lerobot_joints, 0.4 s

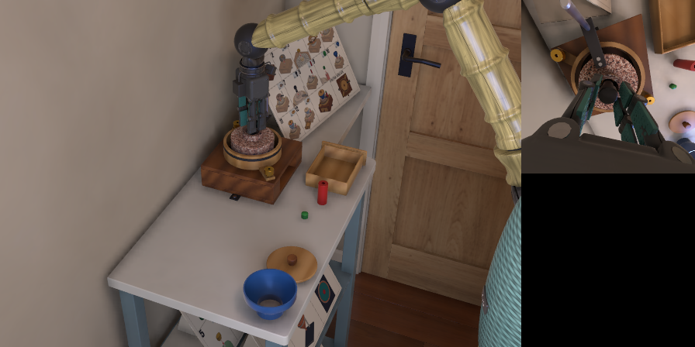R joints 150 13 -12 89 -6 -59 125, 769 -459 173, 0 0 -100, -66 75 0, 32. Torso joints 528. Camera 505 1055 1158, 13 -79 -60, -99 -16 0
{"j1.pos": 150.4, "j2.pos": 13.4, "j3.pos": -12.1, "j4.pos": 88.8, "j5.pos": -6.1, "j6.pos": -59.4, "j7.pos": 124.9, "grip.pos": 28, "t1.pos": 527.9}

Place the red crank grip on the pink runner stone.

{"j1.pos": 150.7, "j2.pos": 13.3, "j3.pos": -12.2, "j4.pos": 88.6, "j5.pos": -6.0, "j6.pos": -60.0, "j7.pos": 125.0, "grip.pos": 35, "t1.pos": 528.0}
